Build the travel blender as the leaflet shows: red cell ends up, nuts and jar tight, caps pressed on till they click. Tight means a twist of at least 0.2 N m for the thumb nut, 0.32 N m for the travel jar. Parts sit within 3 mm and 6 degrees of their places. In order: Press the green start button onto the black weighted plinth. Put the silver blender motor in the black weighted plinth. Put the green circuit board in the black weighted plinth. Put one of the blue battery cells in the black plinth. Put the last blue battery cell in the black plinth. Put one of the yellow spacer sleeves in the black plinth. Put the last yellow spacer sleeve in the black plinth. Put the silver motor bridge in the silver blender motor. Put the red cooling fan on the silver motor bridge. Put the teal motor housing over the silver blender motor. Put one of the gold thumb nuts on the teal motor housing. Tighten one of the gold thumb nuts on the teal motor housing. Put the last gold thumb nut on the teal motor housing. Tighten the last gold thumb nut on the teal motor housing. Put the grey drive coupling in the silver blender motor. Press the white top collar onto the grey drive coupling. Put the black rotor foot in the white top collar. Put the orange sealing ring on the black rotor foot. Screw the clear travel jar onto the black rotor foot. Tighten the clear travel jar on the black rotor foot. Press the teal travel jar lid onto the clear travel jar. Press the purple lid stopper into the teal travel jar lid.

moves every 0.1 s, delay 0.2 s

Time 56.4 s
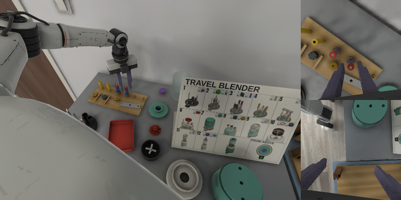C549 R608601242500600500544500590128e619553170 L468634384499600500591501542034e421540333 E536549

hold
hold
L500500500
hold
hold
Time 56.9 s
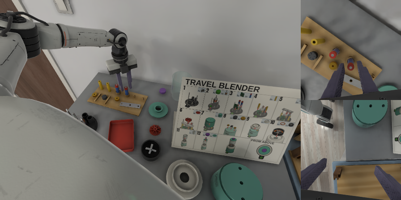C549 R608601242500600500544500590128e619553170 L468634384500600500591500542030e420540332 E536549

hold
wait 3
L500493500
L499485500
L497476498
L493472493
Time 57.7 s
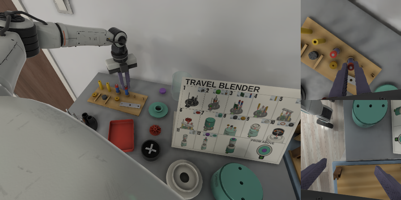C549 R608601242500600500544500590128e619553170 L468632384500600500591500542017e420540332 E536549

L482479484
L470490474
L462495467
L459496463
L457497462
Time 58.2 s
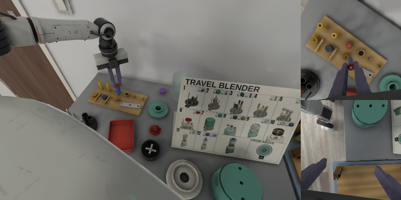C549 R608601242500600500544500590128e619553170 L457621376500600501591499542017e407536326 E536549

L457497462
L458498463
L459498464e470505455
L465499469e477506459
L473501476e484506467
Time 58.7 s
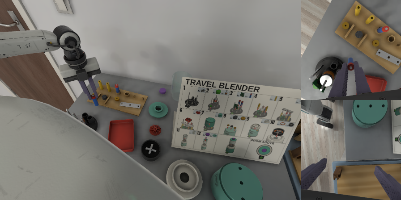C549 R608601242500600500544500590128e619553170 L434620355501600500591499542017e384536304 E536549

L484505486
L492508494
L497506498
hold
hold
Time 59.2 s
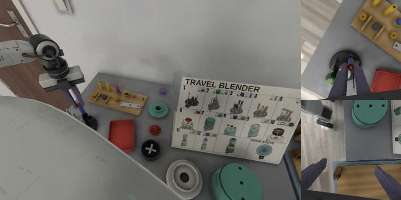C549 R608601242500600500544500590128e619553170 L423622345500600500591500542017e376539289 E536549

hold
L501502500
L501504500
L501505500
L500506500
L500508500
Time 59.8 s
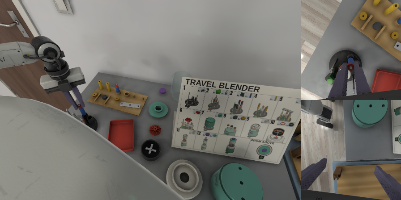C549 R608601242500600500544500590128e619553170 L423623346500600500591500542017e376538290 E536549

L500510500
L500513500
L500515500
L500511500
L500506500
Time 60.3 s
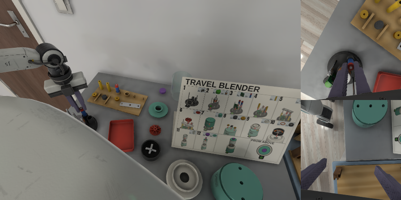C549 R608601242500600500544500590128e619553170 L423629345500600499591500542017e377538291 E536549

L500503500
hold
hold
L500500500500500500515
L500500500500500500506
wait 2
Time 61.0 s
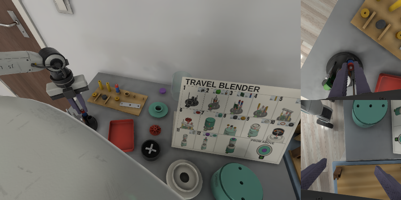C549 R608601242500600500544500590128e619553170 L423632346500600500591500542017e377538292 E536549

hold
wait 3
L500492500
L500484501
L503479504500503500500
L507479510500506500505
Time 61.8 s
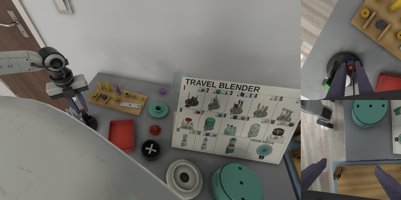C549 R608601242500600500544500590128e619553170 L423630345500600500591500542023e377538292 E536549

L516490522500513500500
L525502534500520501500
L531506543500524501500
L534505547500527500504
L535503548501528499500
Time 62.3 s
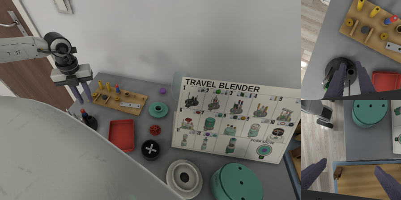C549 R608601242500600500544500590128e619553170 L430623355500600500597500524028e382537301 E536549

Re500500499 L534502548501527500500e543496540
L531502544501525500500
L527501538501521500500
L518502525501515500500
L510501515501509500506
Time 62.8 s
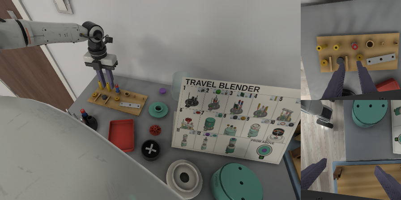C549 R608601242500600500544500590128e619553170 L449625381500600499596500473032e405536325 E536549

L504500508501504499500
hold
L499501500501500500500
L500500500501500500497
L500500500
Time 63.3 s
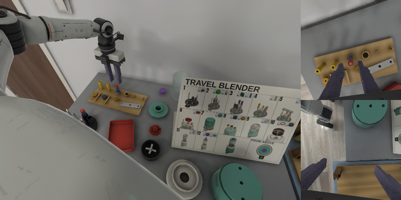C549 R608601242500600500544500590128e619553170 L455626389500600500591500457038e414537330 E536549

hold
hold
hold
hold
L499508500
L499515500499499501500
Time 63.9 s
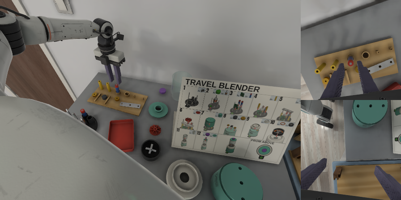C549 R608601242500600500544500590128e619553170 L455626389500600500590500457035e413537330 E536549

L500517500
L501514500500500500500
L500509500
hold
L500501500
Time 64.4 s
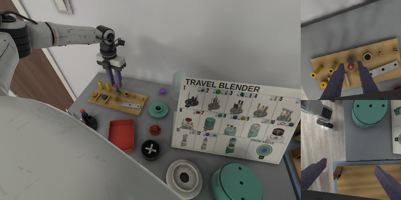C549 R608601242500600500544500590128e619553170 L455633389499600499591500458035e416539331 E536549

L500501500500500500466
hold
hold
hold
hold
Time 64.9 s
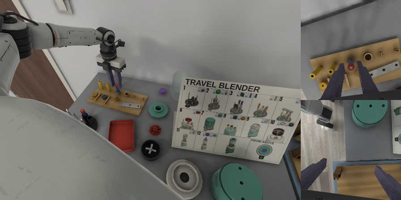C549 R608601242500600500544500590128e619553170 L455634389499600499591500458022e416540331 E536549

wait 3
L500491500
L500482499
L497475494500504500500
L493473487500509500500
L485481472500517500500
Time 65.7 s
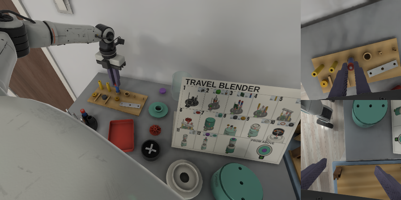C549 R608601242500600500544500590128e619553170 L455630389500600500591500458017e415538330 E536549

L477491458499526500500
L473495450499532500500
L472496446499534500500
L472497445498534500500
L472497446498534501500e467505455
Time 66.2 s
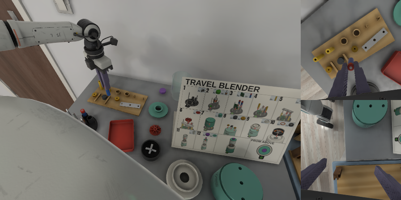C549 R608601242500600500544500590128e619553170 L445621371499600501568501426017e395536317 E536549

L476498453499530501500e473506457
L481501462499524500500e481507464
L488505476498515500500
L494508489499507500500
L498506496
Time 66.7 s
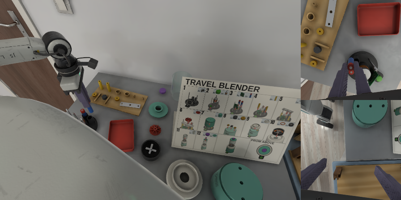C549 R608601242500600500544500590128e619553170 L431620344499600501515501401017e378539293 E536549

L499502499
hold
hold
L500503500499500500500
L501505501
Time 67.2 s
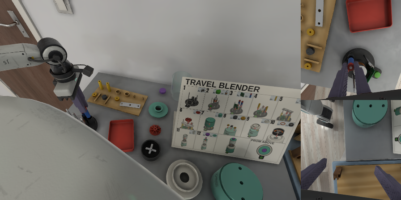C549 R608601242500600500544500590128e619553170 L430622341499600500509500400017e377539291 E536549

L501506501
L500506500
L500507500
L500510500
L500513500
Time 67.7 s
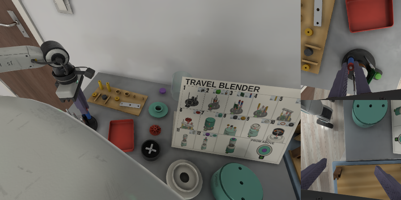C549 R608601242500600500544500590128e619553170 L430625342499600499509499400017e377539292 E536549

L500515500
L500512500
L500507500
hold
hold
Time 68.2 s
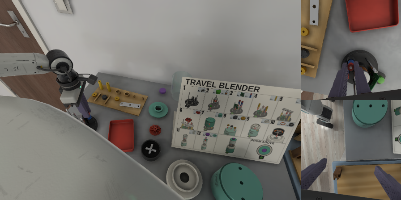C549 R608601242500600500544500590128e619553170 L430632342499600499509499400017e378538294 E536549

hold
hold
L500501500500500500515
L500501500500500500506
hold
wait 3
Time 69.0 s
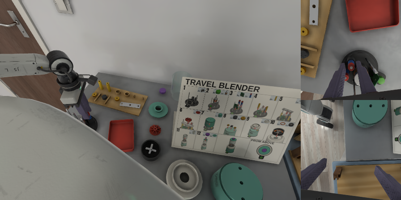C549 R608601242500600500544500590128e619553170 L430632342499600500509500400028e378538295 E536549

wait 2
L500492500
L500483501
L501477505
L503477511500500500505
L506489525
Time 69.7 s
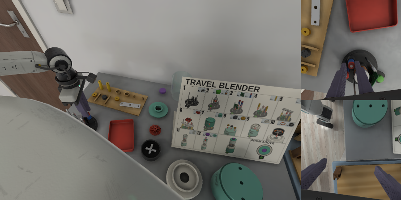C549 R608601242500600500544500590128e619553170 L430628342499600500509500400023e378538293 E536549

L509502539
L511507550
L513506556501500500504
L514505558
Re500500500 L513504558e540496539
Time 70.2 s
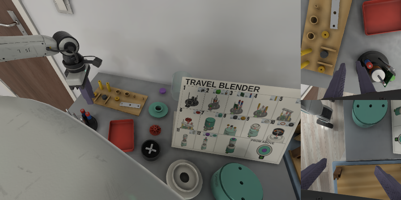C549 R608601242500600500544500590128e619553170 L434624358499600499509499400028e385537306 E536549

L512504553501501500500
L510502546
L506503532
L504502520501500500505
L501501509
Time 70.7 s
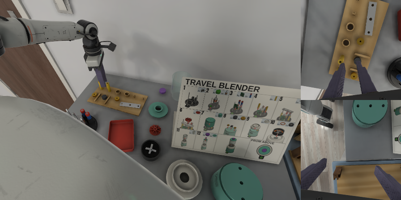C549 R608601242500600500544500590128e619553170 L441626388500600499509499400030e407536326 E536549

hold
L499500500
L500500500501500500497
hold
hold
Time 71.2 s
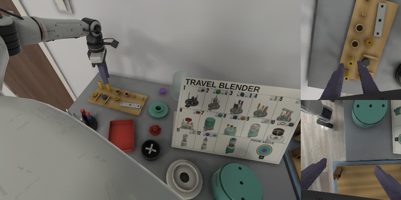C549 R608601242500600500544500590128e619553170 L442627393500600500508500400035e412537329 E536549

L499505500
L499512500
L499519500499499500500
L500521500
L501517500
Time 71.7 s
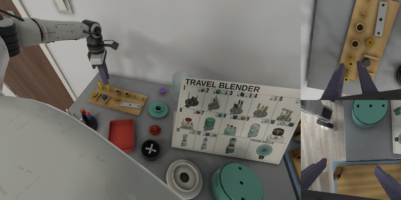C549 R608601242500600500544500590128e619553170 L442630393500600500508500400032e412538329 E536549

L500510500
L500505500
hold
L500501500
L500500500500500500468
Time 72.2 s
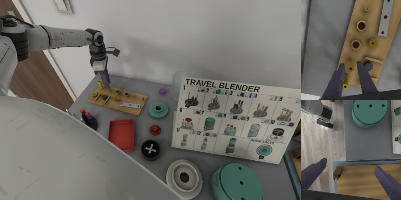C549 R608601242500600500544500590128e619553170 L441637393500600499509499400032e414541330 E536549

L500500500
hold
hold
hold
hold
hold
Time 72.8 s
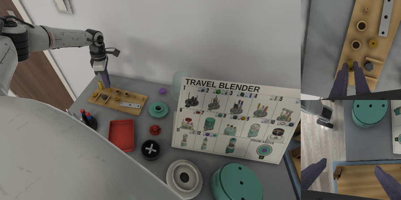C549 R608601242500600500544500590128e619553170 L441637393500600499509499400015e414541330 E536549

hold
L500492500
L500482500
L499474496500501500500
L498471488
L495474473500502500500
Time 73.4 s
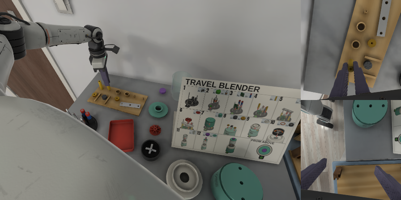C549 R608601242500600500544500590128e619553170 L441632393500600500509500400014e413539329 E536549

L492479458500503500500
L490480448499504500500
L490478444498504500500
L491478444499504500500
L490478444499505500500
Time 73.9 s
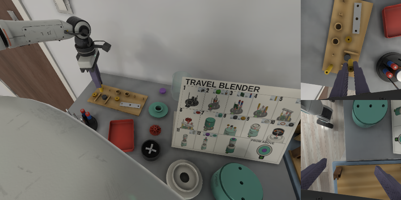C549 R608601242500600500544500590128e619553170 L438618373500600501503501400014e395535317 E536549

L490480443498505500500e474512458
L490483443498504500500
L491490447498504500500
L492498453498504501500
L494502467
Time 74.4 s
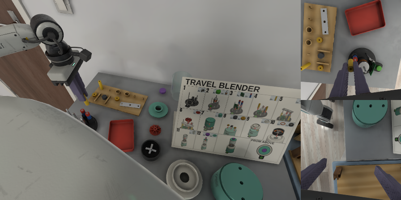C549 R608601242500600500544500590128e619553170 L432607342500600502495502400014e378541293 E536549

L496503480498501500500
L498502491
hold
hold
hold
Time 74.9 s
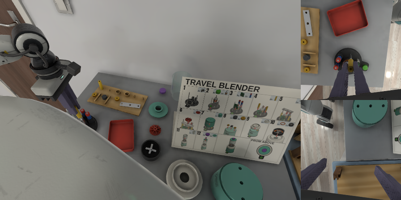C549 R608601242500600500544500590128e619553170 L430608329499600500492500400014e373542280 E536549

L501503500
L501505500
L500506500e499503498
L500506500
L500509500
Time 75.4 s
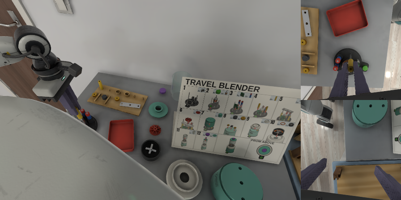C549 R608601242500600500544500590128e619553170 L430609329499600500492499400014e373542281 E536549

L500513500
L500518500
L500522500
L500524500e501500503
L500524500e501502503
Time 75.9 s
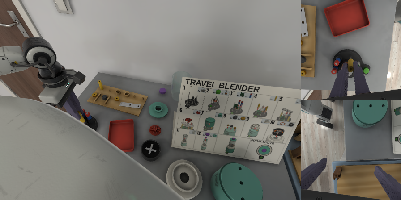C549 R608601242500600500544500590128e619553170 L430617329499600499492499400014e373542281 E536549

L500523500
L500523500
L500522500
L500519500
L500513500
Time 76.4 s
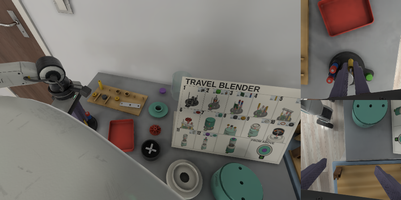C549 R608601242500600500544500590128e619553170 L430630329499600500492499400014e374541284 E536549

L501507500
hold
hold
L500500500500500500515
L500500500500500500508
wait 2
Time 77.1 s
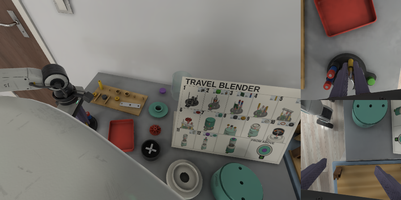C549 R608601242500600500544500590128e619553170 L430635329499600500492500400014e375540287 E536549

hold
hold
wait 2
L500492500
L500481500e497505490
L500466500
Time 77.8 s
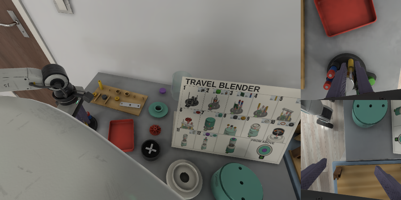C549 R608601242500600500544500590128e619553170 L430635329499600500492500400022e375540287 E536549

L500455501
L500459504
L500471512500500500505
L500489527
L500504543500500500504e511496532
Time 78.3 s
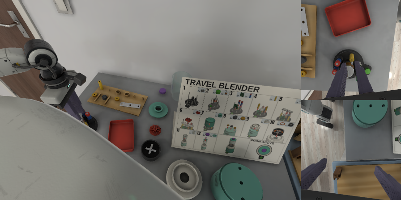C549 R608602242500600500544500590128e619553170 L430616330500600500492500400022e374542282 E536549

L499512554e516495539
L500513559500501500500e521494542
L500512561
L499512562501500500504
L499514562
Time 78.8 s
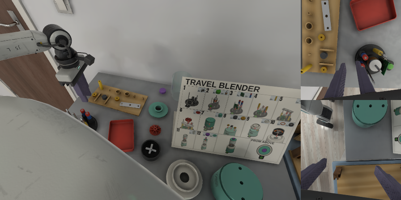C549 R608601242500600500544500590128e619553170 L430619357500600499491499400026e381539299 E536549

L499513561501500500506
L499512556
L500510549502500500500
L500507535
L499505521
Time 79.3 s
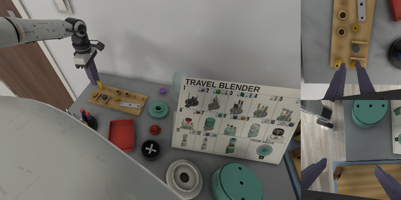C549 R608601242500600500544500590128e619553170 L430625389500600498491498400026e401535322 E536549

L499503510
hold
hold
hold
hold
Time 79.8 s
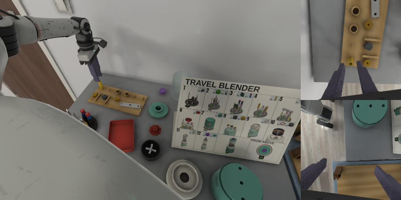C549 R608601242500600500544500590128e619553170 L430627397500600500491500400032e411537328 E536549

hold
L500505500
L500512500
L500518501
L499521501
L500517500
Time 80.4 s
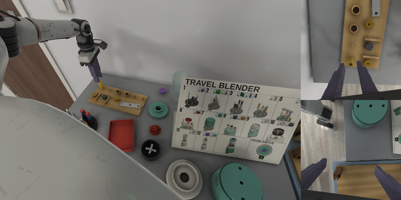C549 R608601242500600500544500590128e619553170 L430630397500600500491500400032e411538329 E536549

L500510500
L500505500
hold
hold
L500500500500500500468
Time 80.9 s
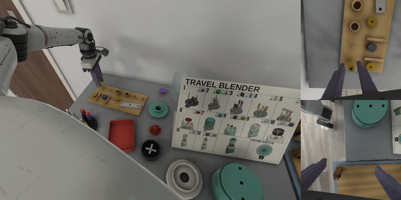C549 R608601242500600500544500590128e619553170 L430637398500600500491500400032e414541330 E536549

hold
hold
hold
hold
hold
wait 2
